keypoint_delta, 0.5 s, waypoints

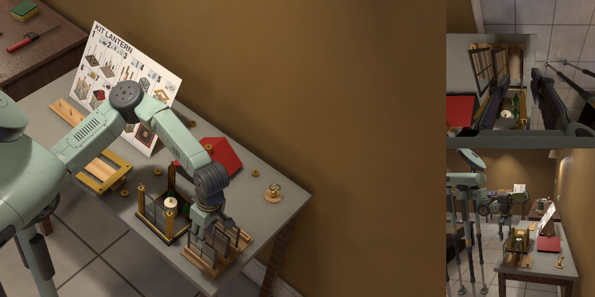R 60 1339 849, -1 100 0, -66 0 -75, 40. Base. Camera 1504, 6 75 65, 100 -8 0

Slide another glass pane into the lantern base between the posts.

R499516500485500484514500517 B500500500
